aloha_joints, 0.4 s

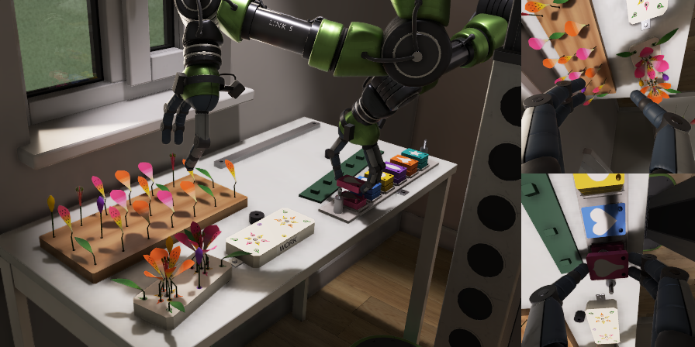R joints -77 -15 92 -41 -71 -91, 210 33 69, 0 0 -100, -100 0 0, 54, tips 0 -36 146, 12 35 147, -12 35 147. L joints 30 -14 117 -32 -112 -56, 317 422 221, 24 14 -96, -92 35 -18, 64, tips 0 41 146, 12 -40 147, -12 -40 147. Torso joints 789. Base. Camera -373 1028 608, 59 -69 -43, -75 -66 4
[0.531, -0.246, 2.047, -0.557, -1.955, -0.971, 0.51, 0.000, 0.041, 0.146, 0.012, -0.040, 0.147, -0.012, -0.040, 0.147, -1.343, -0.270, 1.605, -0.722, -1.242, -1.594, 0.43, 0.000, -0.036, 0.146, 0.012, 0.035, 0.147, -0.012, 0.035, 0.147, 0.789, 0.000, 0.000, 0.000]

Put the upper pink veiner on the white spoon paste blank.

[0.531, -0.246, 2.047, -0.557, -1.955, -0.971, 0.51, 0.000, 0.041, 0.146, 0.012, -0.039, 0.147, -0.012, -0.040, 0.147, -1.344, -0.265, 1.585, -0.725, -1.232, -1.582, 0.30, 0.000, -0.033, 0.144, 0.012, 0.032, 0.147, -0.012, 0.032, 0.147, 0.789, 0.000, 0.000, 0.000]
